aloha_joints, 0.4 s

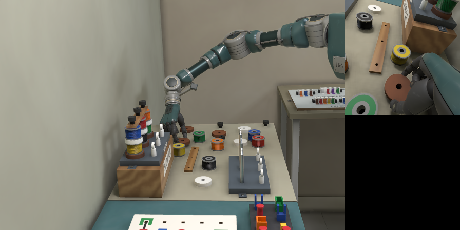R joints 72 61 -98 60 142 -55 -59, 553 -361 24, -21 27 -94, 78 62 1, 33, tips 15 14 124, 15 80 125, 6 44 70, -10 40 62, -21 39 56. Torso joints 701. Base. Camera 1220 1091 620, -38 -87 -30, -91 42 -6
[1.249, 1.073, -1.714, 1.042, 2.480, -0.952, -1.036, 0.34, 0.015, 0.014, 0.124, 0.015, 0.080, 0.125, 0.006, 0.044, 0.070, -0.010, 0.040, 0.062, -0.021, 0.039, 0.056, 0.701, 0.000, 0.000, 0.000]

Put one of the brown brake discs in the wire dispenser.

[1.368, 1.175, -1.732, 1.330, 2.333, -0.884, -0.795, 0.19, 0.016, 0.028, 0.122, 0.016, 0.066, 0.124, 0.006, 0.044, 0.066, -0.010, 0.040, 0.059, -0.021, 0.040, 0.053, 0.701, 0.000, 0.000, 0.000]
